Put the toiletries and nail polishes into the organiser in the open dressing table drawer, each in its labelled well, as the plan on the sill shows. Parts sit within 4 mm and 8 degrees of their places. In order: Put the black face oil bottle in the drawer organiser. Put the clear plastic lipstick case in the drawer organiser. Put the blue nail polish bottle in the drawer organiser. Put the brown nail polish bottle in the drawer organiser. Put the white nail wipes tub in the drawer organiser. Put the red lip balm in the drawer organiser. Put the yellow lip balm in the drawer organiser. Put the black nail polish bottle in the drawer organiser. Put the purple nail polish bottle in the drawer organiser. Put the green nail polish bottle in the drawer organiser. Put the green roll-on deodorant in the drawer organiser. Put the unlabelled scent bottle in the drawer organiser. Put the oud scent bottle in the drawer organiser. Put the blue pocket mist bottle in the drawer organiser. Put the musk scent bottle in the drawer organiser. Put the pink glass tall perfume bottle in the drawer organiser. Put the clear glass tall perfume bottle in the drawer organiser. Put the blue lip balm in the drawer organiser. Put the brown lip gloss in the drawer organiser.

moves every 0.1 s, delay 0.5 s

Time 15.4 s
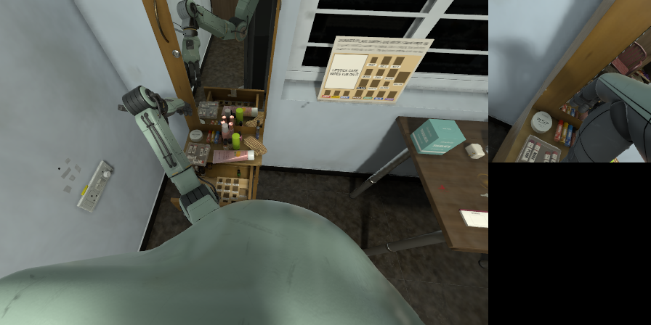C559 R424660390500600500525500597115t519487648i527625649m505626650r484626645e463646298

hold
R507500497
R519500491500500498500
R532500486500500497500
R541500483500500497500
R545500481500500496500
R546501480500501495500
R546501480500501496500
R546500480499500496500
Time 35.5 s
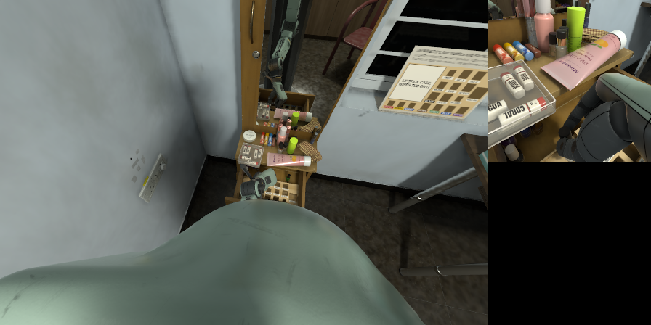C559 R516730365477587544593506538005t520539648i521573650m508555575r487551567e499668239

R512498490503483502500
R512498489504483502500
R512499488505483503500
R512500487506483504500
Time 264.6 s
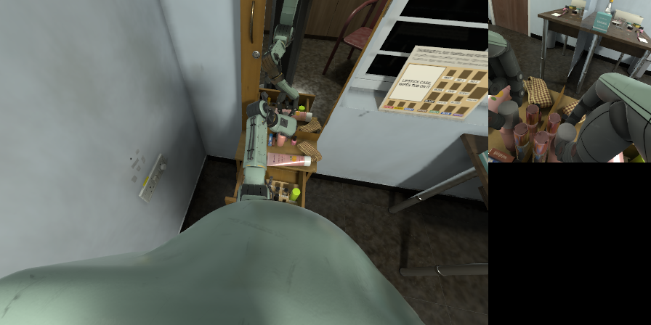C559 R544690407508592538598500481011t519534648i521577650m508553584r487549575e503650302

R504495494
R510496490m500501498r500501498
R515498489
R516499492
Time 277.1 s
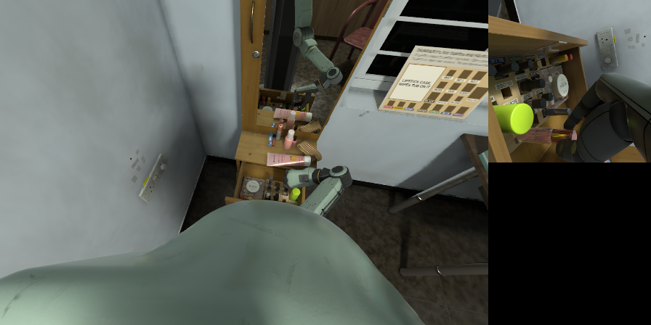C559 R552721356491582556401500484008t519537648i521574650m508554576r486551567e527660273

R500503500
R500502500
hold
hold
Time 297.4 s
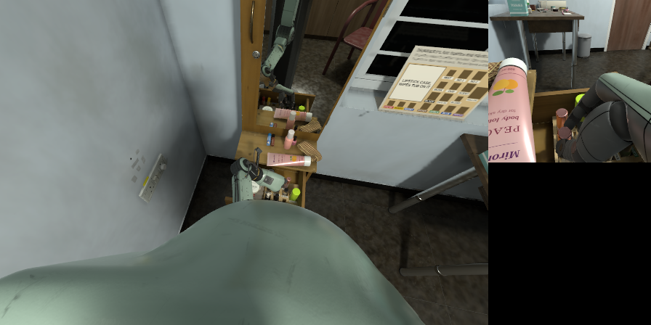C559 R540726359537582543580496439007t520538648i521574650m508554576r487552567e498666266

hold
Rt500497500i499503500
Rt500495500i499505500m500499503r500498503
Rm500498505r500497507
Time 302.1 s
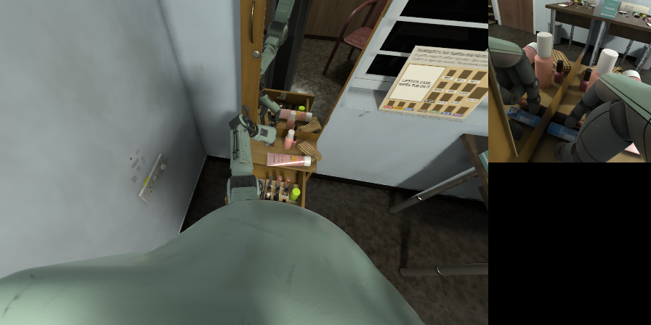C559 R526713414508590542598500482013t520533649i521579650m508552590r487549580e495646308

hold
Rt500505500i499500500
Rt500505500
Rt500505500i499500500
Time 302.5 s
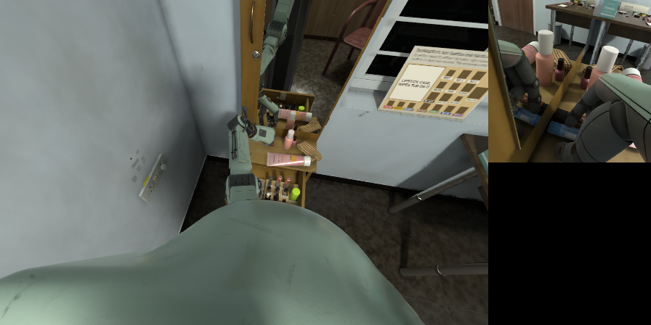C559 R525714415508590543598500482014t520533649i521581650m508552590r487549580e494645309

Rt500505500i499500500
Rt500505500
Rt500505500i499500500
Rt500505500i499500500
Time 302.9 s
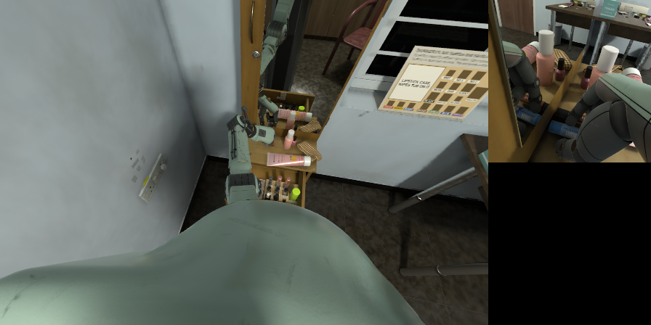C559 R524714415509590543598499482010t520539649i520583650m508552590r487549580e494645309

Rt500501499
Rt500503498i500495499m500500499r500500499
R500503500t500505498i501492499m500500497r500500496
R502500500t500506498i501491499m500500496
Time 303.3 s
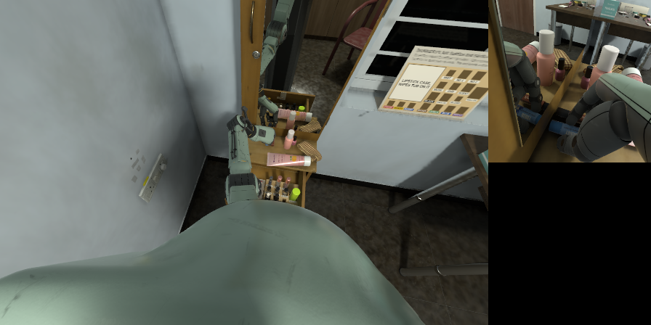C559 R524714415509590543598499482004t520545649i520584650m508552590r487549580e494645309

Rt500507498i501492499m500500496r500500496
Rt500504498i500496499m500500496r500500497
Rm500500496r500500497
Rm500500496r500500497
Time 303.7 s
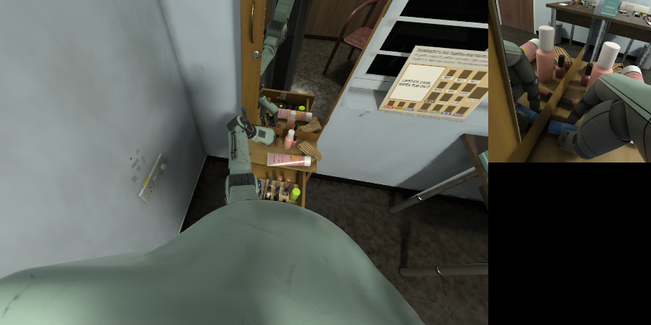C559 R524715415508590542598500482001t520548648i520585650m508552589r487549580e494645309

Rm500500497r500501497
hold
R498498498500496500500t500504499m500501498r500501498
R496495496500491500500
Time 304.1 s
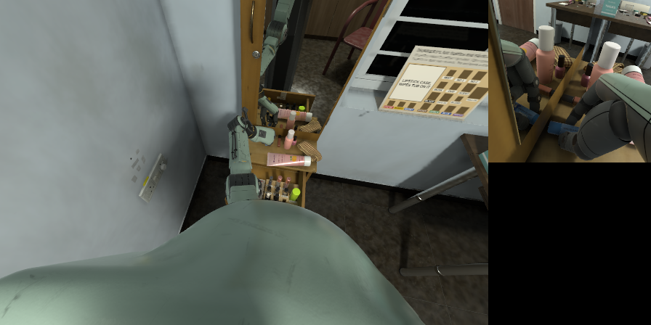C559 R524715415508590542598500482000t520548648i520582650m508552584r487549575e494645309

R493492493500485500500t500505499r500501499
R492491491500480500500
R491492489500476500500
R490494488500473500500t501506498i501494499m500500499r500500499
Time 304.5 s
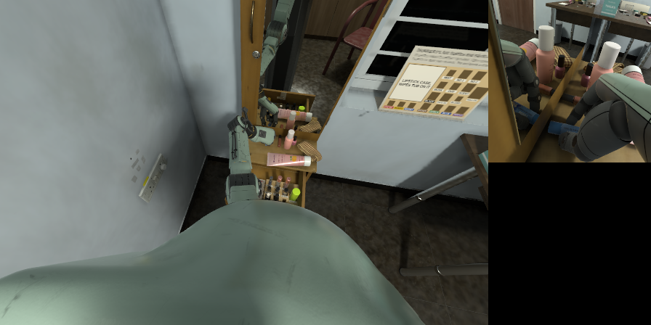C559 R524715415508590542598500482000t520548648i520583650m508552580r487550571e494645309

R490497488500472500500t501507498i501492499m500501498r500501499
R489499488501471500500t501508497i501491498r500501498
R490499489501472500500t500510497i501490498
R490499490500473501500t501511496i502489497m500500499
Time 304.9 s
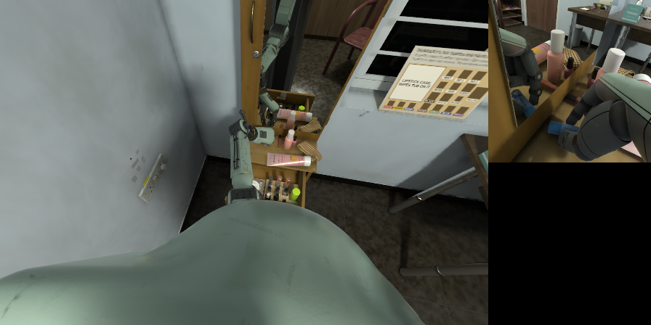C559 R521712412499591542600500503000t520549648i520583650m508553579r487551570e496653298

R490500491500474501500
R490501490501474501500
R490501490501474501500
R490501490500474501500
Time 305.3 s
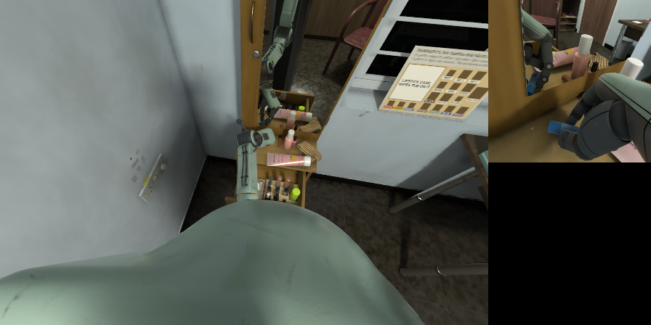C559 R516711407482591538590500544000t521549648i520582650m508554577r487552569e499661282

R489501491500474500500
R489504492500474501500
R489506492500475501500
R491507493499479501500
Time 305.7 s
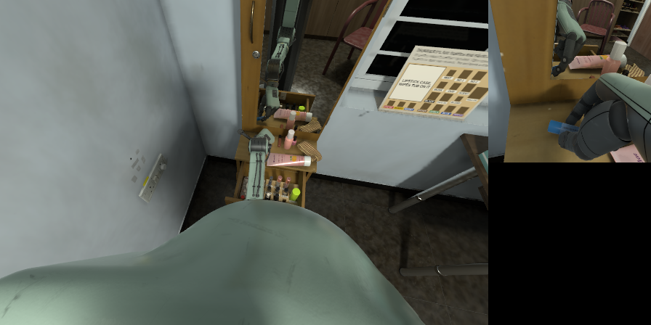C559 R511710402470591529569500572000t521549648i520582649m508554576r487552568e502664275

R493507495499485501500
R496505497500491501500
R499505498
R500504499t500506498i500493499
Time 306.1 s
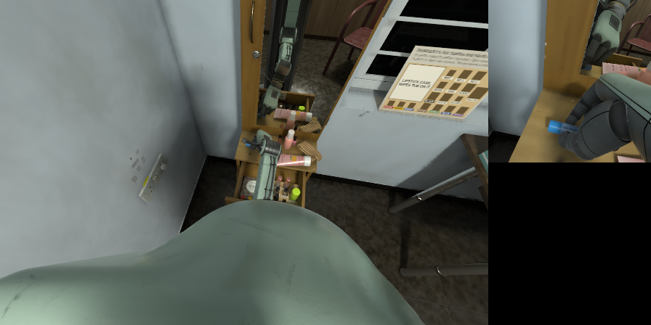C559 R505711397461591514531499595000t521550648i520582649m508554576r487552568e505663275

Rt500503499i500496499
R500501500m500500501r500499501
Ri500496499m500499502
Rr500499502
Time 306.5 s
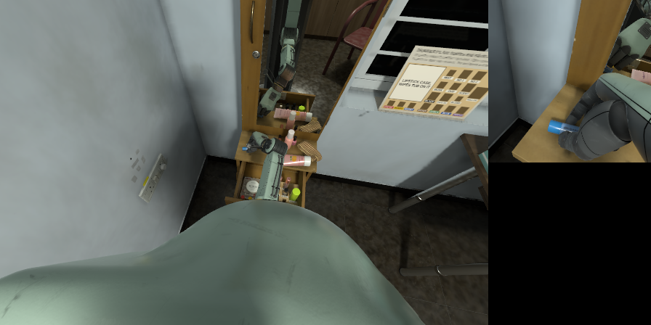C559 R502714394458591504509499600000t521550648i520582649m508554576r487552568e507662278

hold
hold
Rt500502500i500498500
Rt500501500i500499500r500500499
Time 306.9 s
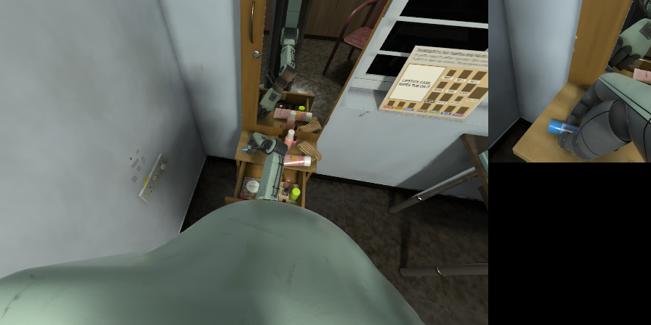C559 R502715394458591504507499600001t521549648i520583649m508554576r487551568e507662278

Rt500499500i500501500
hold
Rt500499500i500501500
Rt500499500i500501500
Rt500497500i500503500
